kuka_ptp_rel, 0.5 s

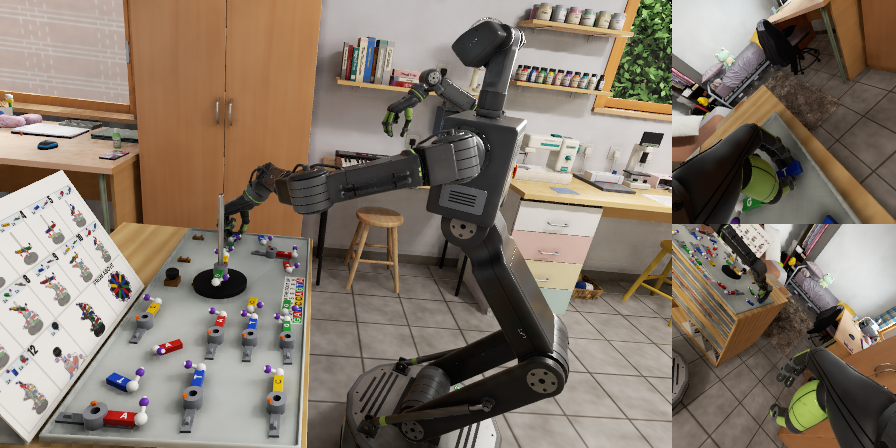R joints 97 90 -69 118 112 -79 -13, 359 -334 308, 0 0 -100, 71 70 0, 32, tips 15 23 124, 24 70 126, 6 70 125, -10 40 66, -21 39 60. L joints 69 38 -84 79 39 -65 73, 618 239 21, 0 0 -100, -94 -34 0, 11, tips 14 -31 124, 24 -56 125, 6 -57 125, -10 -40 63, -21 -39 57. Torso joints 389. Base. Camera -123 1149 547, 39 -84 -37, -88 -45 11

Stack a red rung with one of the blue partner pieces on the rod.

R: PTP_REL {A1 0.08, A2 0.19, A3 0.07, A4 0.24, A5 0.08, A6 -0.02, A7 0.07}
R: GRIP(31.9)
L: PTP_REL {A1 1.78, A2 5.48, A3 0.90, A4 6.57, A5 4.36, A6 2.32, A7 -9.00}
L: GRIP(0.0)
L: SET_middle({middle_x 0.6, middle_y 1.0, middle_z -0.7})
L: SET_ring({ring_x 0.1, ring_y -0.9, ring_z -4.0})
L: SET_little({little_x -0.7, little_y -0.6, little_z -2.6})
